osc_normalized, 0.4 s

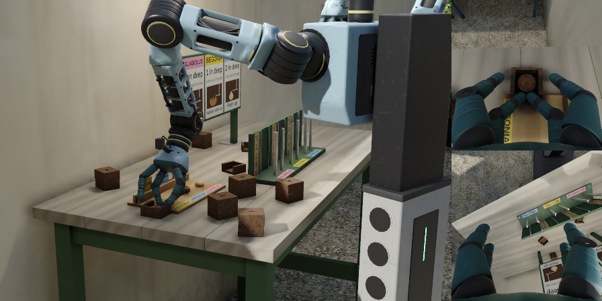R 370 -296 370, 0 0 -100, 0 100 0, 112, tips 19 -66 131, 19 66 131, -19 66 131, -19 -66 131. L 299 425 34, -23 57 -79, 93 37 0, 69, tips 18 43 131, 19 -43 131, -19 -9 131, -19 7 131. Base. Camera -871 1237 498, 73 -64 -24, -66 -75 0

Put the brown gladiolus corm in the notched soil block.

[0.000, 0.000, 0.000, 0.000, 0.000, 0.000, -1.00, 0.000, 0.000, 0.000, 0.000, 0.000, 0.000, 0.000, 0.000, 0.000, 0.000, 0.000, 0.000, 0.010, -0.009, 0.008, -0.151, -0.063, 0.000, -0.25, 0.000, 0.000, 0.000, 0.000, 0.000, 0.000, 0.000, 0.012, -0.001, 0.000, 0.000, 0.000, 0.000, 0.000, 0.000]
